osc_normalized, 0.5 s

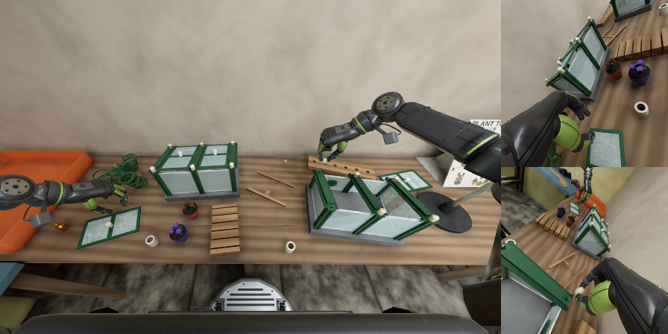R 517 -267 220, 0 1 -100, 13 99 1, 4, tips 16 34 124, 16 59 126, 7 45 63, -10 43 55, -22 42 51. L 369 451 142, 0 0 -100, -76 65 0, 29, tips 15 -25 124, 24 -69 126, 6 -69 125, -10 -40 66, -21 -39 60. Base. Head 0 49. Camera 100 1 649, 66 0 -75, 0 -100 0

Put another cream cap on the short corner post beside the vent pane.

[0.015, -0.012, -0.170, 0.019, -0.034, -0.011, 1.00, 0.000, 0.000, 0.000, 0.000, 0.000, 0.000, 0.000, 0.000, 0.000, 0.000, 0.000, 0.000, 0.000, 0.000, 0.000, 0.000, 0.000, 0.000, 0.000, 0.000, 0.000, 0.40, 0.000, 0.000, 0.000, 0.000, 0.000, 0.000, 0.000, 0.000, 0.000, 0.000, 0.000, 0.000, 0.000, 0.000, 0.000, 0.000, 0.000, 0.000, 0.000, 0.000]
